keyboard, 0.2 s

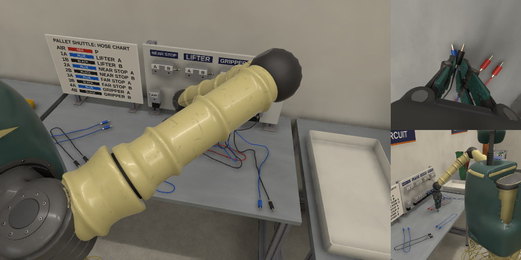R -23 832 870, 0 100 1, 24 -1 97, 12. Base. Camera 1665, 2 65 76, 100 -3 0

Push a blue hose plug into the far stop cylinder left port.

> d15 r4 s43 q10 x12
